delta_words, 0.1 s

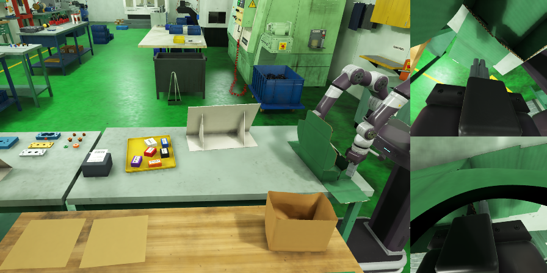R 634 829 1315, 9 100 1, -16 0 99, 7. L 688 745 1001, -4 100 0, 80 4 60, 2. Base. Camera 1695, 1 49 87, 100 -2 0

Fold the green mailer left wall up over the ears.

R right 2 down 8 away 1 tipright 1 close 7 L right 7 down 8 near 40 tipaway 1 ccw 24 tipright 1 close 2 B500500500
